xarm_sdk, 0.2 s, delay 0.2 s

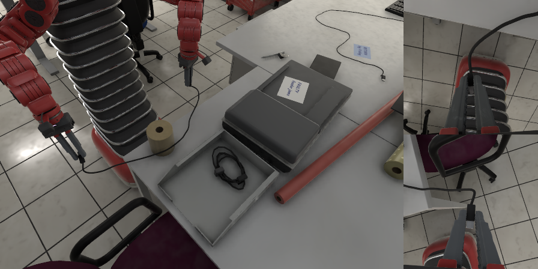R 430 -346 82, 37 0 -93, -36 -92 -14, 14. L 390 158 65, -6 0 -100, 28 -96 -2, 9. Camera 981 -352 730, -42 43 -80, 69 72 2
right.set_servo_cartesian([429.8, -346.0, 81.5, -171.4, -20.0, -24.1])
right.set_gripper_position(149)
left.set_servo_cartesian([390.3, 157.9, 64.5, -178.8, 3.2, 16.6])
left.set_gripper_position(95)

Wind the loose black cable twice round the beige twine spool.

right.set_servo_cartesian([400.2, -341.5, 81.0, -170.4, -18.7, -23.4])
right.set_gripper_position(1)
left.set_servo_cartesian([355.5, 57.3, 69.1, -176.1, 5.0, 22.9])
left.set_gripper_position(0)
